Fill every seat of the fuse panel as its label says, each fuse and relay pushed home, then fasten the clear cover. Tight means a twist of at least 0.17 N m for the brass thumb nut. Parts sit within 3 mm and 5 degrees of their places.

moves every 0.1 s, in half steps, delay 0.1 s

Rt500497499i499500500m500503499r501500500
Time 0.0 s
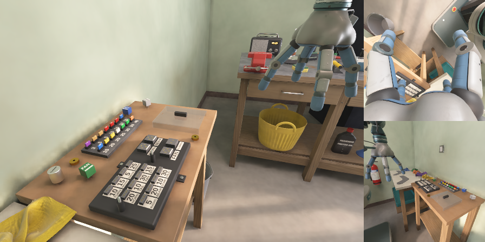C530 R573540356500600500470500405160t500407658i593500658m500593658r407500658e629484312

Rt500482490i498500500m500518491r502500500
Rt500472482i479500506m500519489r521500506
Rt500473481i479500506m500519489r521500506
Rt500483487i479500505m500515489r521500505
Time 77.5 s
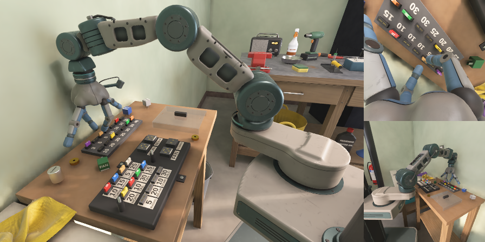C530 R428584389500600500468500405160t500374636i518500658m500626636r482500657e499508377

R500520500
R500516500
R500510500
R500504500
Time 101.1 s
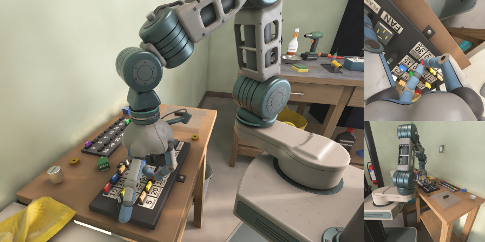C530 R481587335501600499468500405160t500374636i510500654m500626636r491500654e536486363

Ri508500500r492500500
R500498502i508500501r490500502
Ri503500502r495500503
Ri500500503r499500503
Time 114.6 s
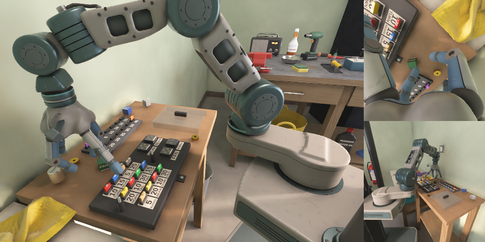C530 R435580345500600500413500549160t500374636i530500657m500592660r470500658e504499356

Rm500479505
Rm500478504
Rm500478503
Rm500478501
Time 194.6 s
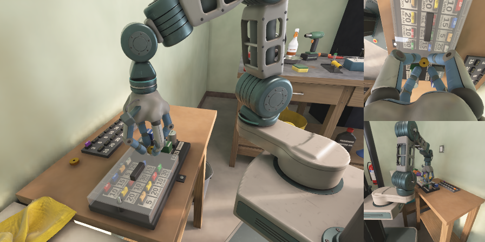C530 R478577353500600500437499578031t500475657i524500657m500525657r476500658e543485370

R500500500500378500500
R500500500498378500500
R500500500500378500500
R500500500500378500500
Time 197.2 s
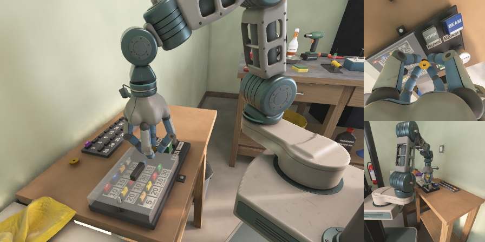C530 R478579353500600500600500498025t500479657i522500657m500523657r478500658e542486371

R502500500500576500500t500501500i499500500m500499500
R500500500500604500500t500510494i485500492m500485492r517500491
R500502500500618500500t500519488i471500482m500471482r531500481
R500500500500622500500t500526483i462500472m500462473r539500472
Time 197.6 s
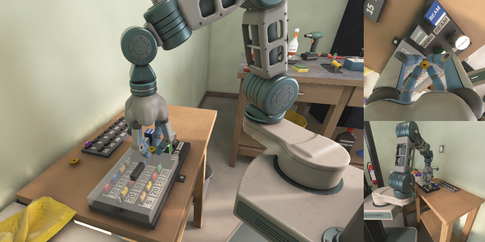C530 R478579353500600500587500451021t500481657i520500658m500521657r480500658e542487371

R500498500500624500500t500524485i463500473
R502498498500624500500r537500473
R502498498500622500500
R500498498500622500500
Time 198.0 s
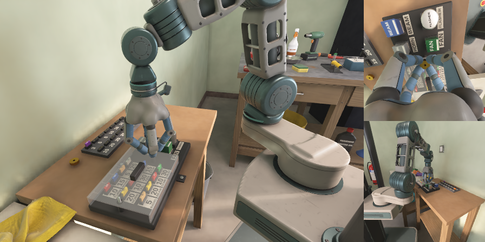C530 R478579353500600500517500401018t500482656i519500657m500520656r482500657e542486371

R500498498502622500500
R500498498500622500500
R500498498500624500500
R498498498500624500500
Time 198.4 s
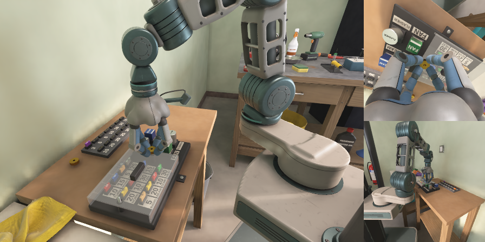C530 R478579353500600500434500424018t500482656i519500657m500520656r482500657e542486371

R498498498500622500500e498504502
R498498498500622500500
R498498498500624500500
R498498498500624500500
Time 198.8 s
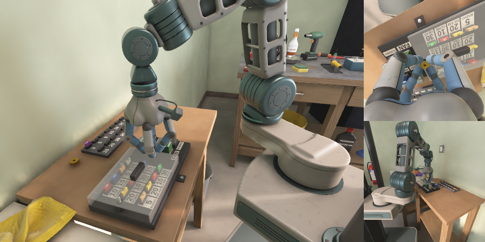C530 R478579353500600500400500503018t500482656i519500657m500520656r482500657e542486371

R498498500500622502500
R498498500500622502500
R498498500500624500500
R498498500500624500500
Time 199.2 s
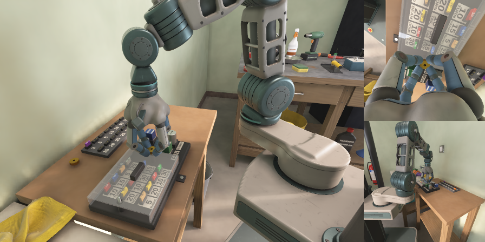C530 R478580353500600501439500579018t500482656i519500657m500520656r482500657e542485370

R498498502500622500500
R498498502500622502500
R498498502500624502500
R500498502500620500500e500502504
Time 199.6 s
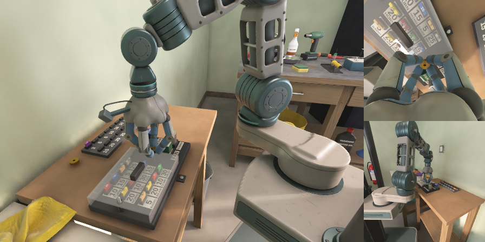C530 R478580353500600500523500597018t500482656i519500657m500520656r482500657e542485369

R500498502500602500500
R500498504500580500500
R500498502500546500500
hold
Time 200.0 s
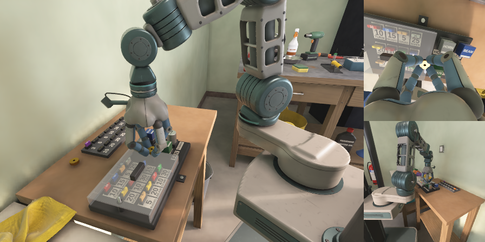C530 R478580353500600500582500557018t500483656i519500657m500520656r482500657e541485370

hold
R500498502500500500500
Rt500522487i463500473
R500498502500498500500t500512494i479500489m500480489r520500489
R500498502500496500500t500501500i501500500m500501500r501500500
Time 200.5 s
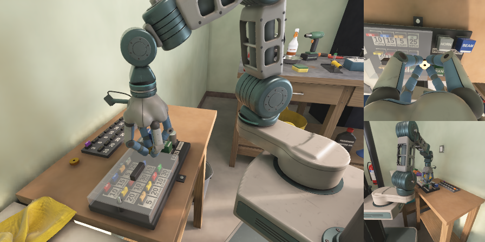C530 R478580353500600500586500550018t500482656i519500657m500520656r482500657e541485370

R500496502500488500500t500498500i502500500m500502500r498500500
R502490502500478500500t500497500i503500500m500503500r497500500
R502488502500452500500t500498499r498500499
R500490500500418500500
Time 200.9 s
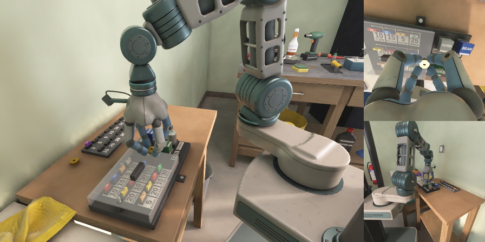C530 R478578353501600500580500561024t500479656i522500657m500523657r478500658e542485370

R500496498500396500500t500499500i502500500r498500500
R500498500500388500500t500498501r498500500
R500500500500384500500t500497501i502500500m500501500r498500500
R500500500498384500500r498500500
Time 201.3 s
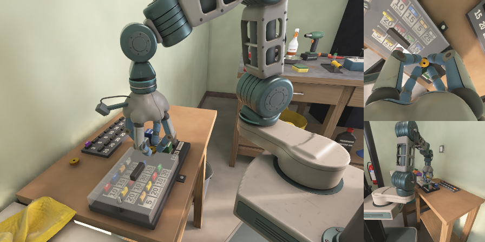C530 R478577353500600501518499598027t500478656i523500657m500523657r477500657e542485370

R500500500498386500500t500498501m500501501
R500500500500386500500
R500500500500386500500
R500500500500386500500
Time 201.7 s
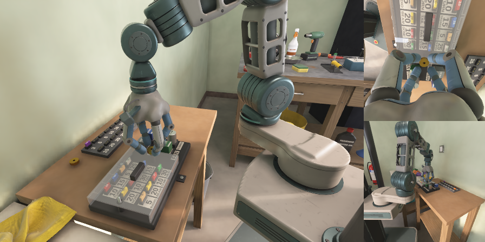C530 R478577353500600500439500579030t500475657i524500657m500525658r475500657e543485370

R500500500500386500500
R500500500500386500500
R500500500500386500500
R500500502500386500500
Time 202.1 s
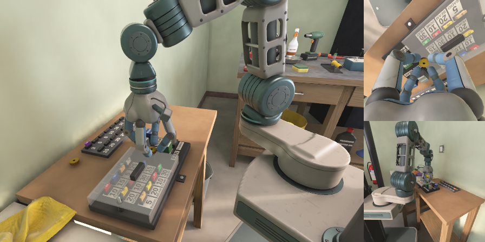C530 R478578353500600500400500509031t500475658i524500657m500525658r475500657e542485371

R500500500500384500500
R500500498500384500500
R500500500500386500500
R502500500500386500500
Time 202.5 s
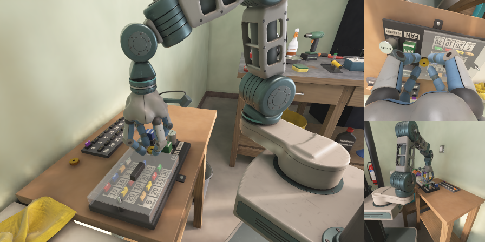C530 R478578353500600500426500433031t500475658i524500657m500525658r475500657e542486371

R500500500500386500500
R500500500500386500500
R500500500500386500500
R500498500500386500500
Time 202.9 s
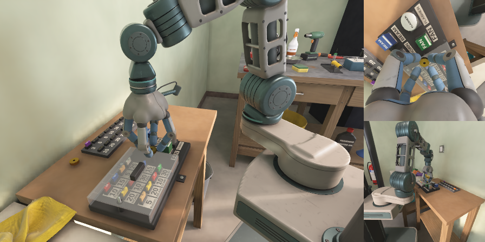C530 R478578353500600500499500400031t500475658i524500657m500525658r475500657e542486371

R500498500500386502500
R500500500500386502500
R502502500500386500500
R500504500500386500500
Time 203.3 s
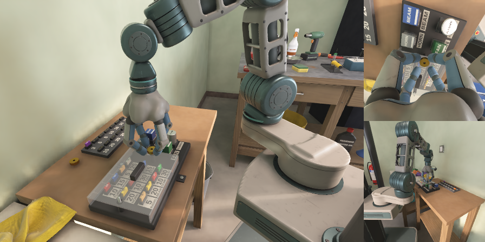C530 R478577353500600500573500432031t500475658i524500657m500525658r475500657e543486371

R500506500500396500500
R500510502500414500500
R500510500500442500500
R500506500500472500500
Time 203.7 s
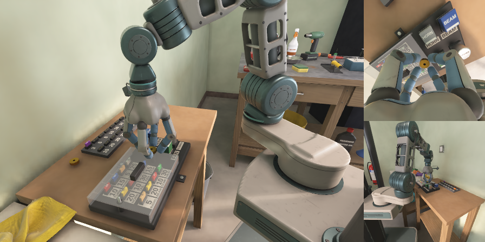C530 R478579353500600500600500494031t500475658i524500657m500525658r475500657e542486371

hold
hold
Rt500505500i496500500m500494500r504500500
R500498500500506500500
R500498500500522500500t500505500m500494500r504500501
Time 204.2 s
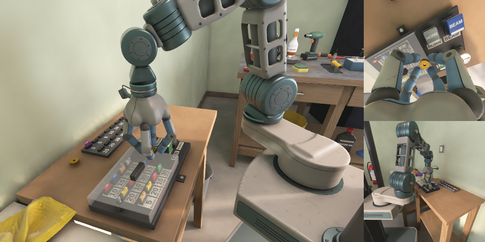C530 R478580353500600500600500501029t500476658i524500657m500524658r476500657e542486371

R500498500500542500500t500505500i496500501m500499500r504500501
R500500500500574500500t500501500i496500500r505500500
R500500500500604500500t500502499i499500500m500497499r502500499e502504504
R500500500500620500500t500511494i485500492m500481491r516500492
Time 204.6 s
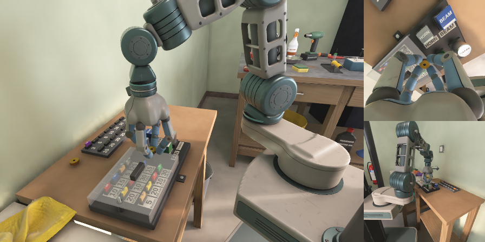C530 R478579353500600500595500470022t500480658i521500658m500521659r480500658e542486371

R502502500500624500500t500521488i470500481m500467480r529500481
R500502500500624500500t500528482i461500471m500459470r539500471
R500500500500622500500i463500473m500460471r538500473
R500498500500622500500t500526484r537500473
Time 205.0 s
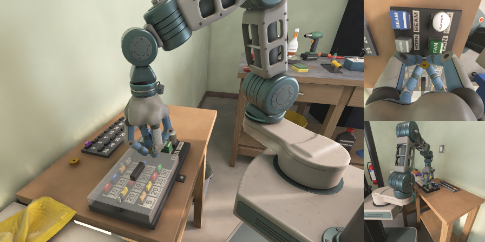C530 R478580353500600500538500408018t500482657i519500657m500519658r482500657e542486371

R500498500502624500500
R500498500502624500500
R500498500500622500500
R500498500500622500500
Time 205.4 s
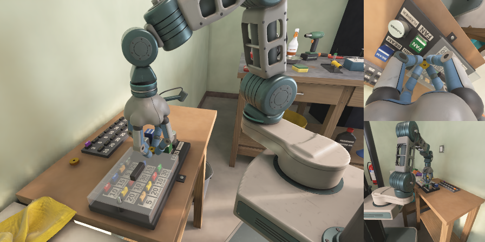C530 R478580353500600500453500412018t500482657i519500657m500519658r482500657e542486371

R500498500500624500500
R500498500500624500500
R498498500500624500500
R498500500500622500500
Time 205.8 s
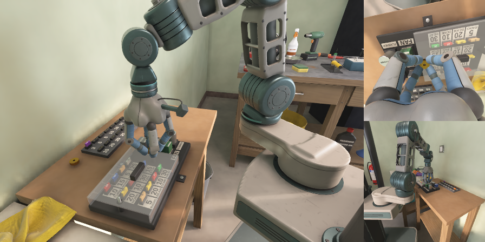C530 R478580353500600500402500481018t500482657i519500657m500519658r482500657e542485370

R498498500500622500500e500504504
R498498500500624500500
R498500500500624500500
R498500500500624500500
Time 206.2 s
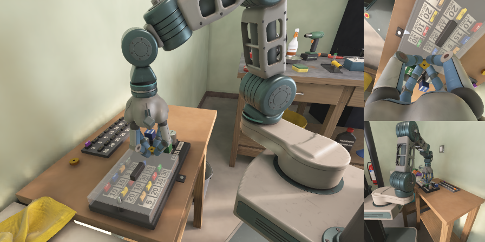C530 R478580353500600500423500564018t500482657i519500657m500519658r482500657e542486370

R498498500500622502500
R498498500500622502500
R498500500500624500500
R498500500500624500500
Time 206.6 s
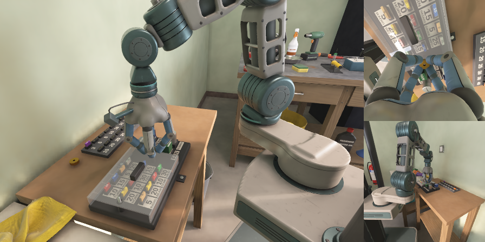C530 R478580353500600501501499600017t500482657i518500657m500519658r482500657e542485370

R500498502500620500500
R500498500500602502500
R500500500500580502500
R500498500500546500500
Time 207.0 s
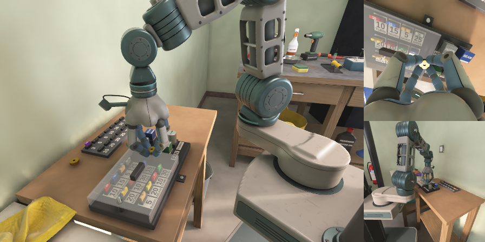C530 R478580353500600500575500566017t500482657i519500657m500519658r482500657e541485369

hold
hold
hold
hold
hold
